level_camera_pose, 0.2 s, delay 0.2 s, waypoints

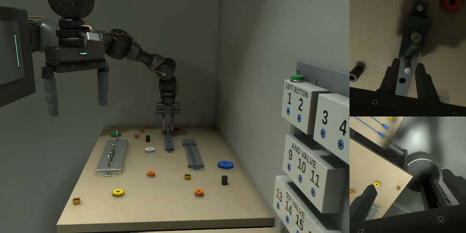R -198 161 671, 0 100 0, -64 0 -77, 110. L -30 467 1488, 0 100 0, 100 0 6, 27. Base. Camera 517, 0 27 96, 100 0 0
R451540418500600500436500423110 L492617622500600500600500506027 B500500500

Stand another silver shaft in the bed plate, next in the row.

R450540418500600500436500423110 L492617622500600500600500506000 B500500501
